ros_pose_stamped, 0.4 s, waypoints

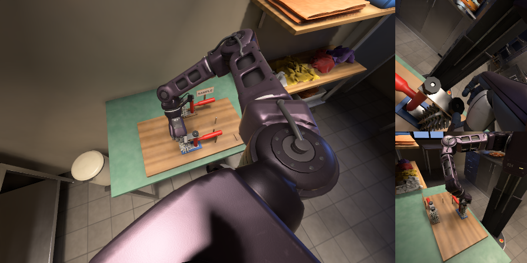R 350 -165 158, 0 1 -100, -93 36 0, 20, tips 14 17 91, 14 62 92, 5 37 62, -8 34 55, -18 33 50. Base. Head -39 62. Camera 102 -44 710, 37 -30 -88, -64 -77 0
pose: {position: {x: 0.3501, y: -0.1654, z: 0.1584}, orientation: {x: -0.564, y: 0.826, z: 0.004, w: 0.003}}
gripper: {position: 0.0198}
thumb: {thumb_x: 0.0136, thumb_y: 0.0169, thumb_z: 0.0909}
index: {index_x: 0.0138, index_y: 0.0618, index_z: 0.0917}
middle: {middle_x: 0.0055, middle_y: 0.0366, middle_z: 0.0623}
ring: {ring_x: -0.0080, ring_y: 0.0342, ring_z: 0.0552}
little: {little_x: -0.0175, little_y: 0.0329, little_z: 0.0496}
base: {forward: 0.0000, left: 0.0000, turn_left: 0.000}
head: {pan: -0.688, tilt: 1.075}

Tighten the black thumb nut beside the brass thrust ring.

pose: {position: {x: 0.3492, y: -0.1670, z: 0.1509}, orientation: {x: -0.899, y: 0.438, z: 0.000, w: 0.001}}
thumb: {thumb_x: 0.0135, thumb_y: 0.0170, thumb_z: 0.0909}
middle: {middle_x: 0.0055, middle_y: 0.0369, middle_z: 0.0622}
little: {little_x: -0.0173, little_y: 0.0329, little_z: 0.0498}
base: {forward: -0.0001, left: 0.0001, turn_left: 0.000}
